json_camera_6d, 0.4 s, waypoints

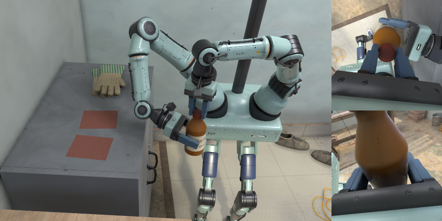R 119 98 1170, 89 44 -14, -38 53 -75, 73. L 110 7 1109, -3 81 59, -91 -27 32, 35. Camera 1698, 4 -80 -59
{"right": {"position": [0.119, 0.098, 1.170], "rotation": [0.257, -0.722, -0.642, -0.384, 0.534, -0.754], "gripper": 0.073}, "left": {"position": [0.110, 0.007, 1.109], "rotation": [-0.416, 0.527, -0.741, -0.909, -0.270, 0.318], "gripper": 0.035}}

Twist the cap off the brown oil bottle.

{"right": {"position": [0.119, 0.097, 1.169], "rotation": [0.255, -0.719, -0.647, -0.410, 0.526, -0.746], "gripper": 0.065}, "left": {"position": [0.110, 0.006, 1.109], "rotation": [0.575, 0.501, -0.647, -0.817, 0.315, -0.483], "gripper": 0.025}}
